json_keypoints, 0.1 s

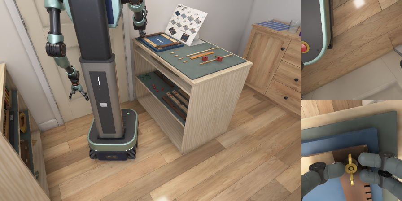R 611 -251 843, 0 0 -100, 93 38 0, 16, tips 0 -17 129, 12 16 131, -12 17 131. L 80 286 488, 0 6 -100, 3 100 6, 126, tips 0 75 145, 12 -74 147, -12 -74 147. Base. Camera -1184 -337 1480, 78 0 -62, 1 -100 0
{"right": {"points": [610.6, -251.3, 962.6, 594.0, -258.0, 842.6, 627.3, -244.4, 842.6], "thumb": [0.0, -16.7, 129.4], "index": [11.5, 16.1, 130.6], "middle": [-11.5, 16.5, 130.6]}, "left": {"points": [80.8, 278.8, 608.2, 82.3, 359.0, 492.8, 78.3, 213.2, 484.0], "thumb": [0.0, 75.1, 145.4], "index": [11.5, -74.1, 146.5], "middle": [-11.5, -74.1, 146.5]}, "base": [0.0, 0.0, 0.000]}

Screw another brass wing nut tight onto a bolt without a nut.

{"right": {"points": [610.6, -251.1, 962.5, 596.8, -256.0, 842.6, 624.3, -246.1, 842.5], "thumb": [0.0, -14.6, 129.3], "index": [11.5, 11.1, 130.6], "middle": [-11.5, 11.5, 130.6]}, "left": {"points": [80.6, 278.7, 608.3, 82.2, 358.9, 492.9, 78.3, 213.1, 484.0]}, "base": [-0.1, -0.1, 0.000]}
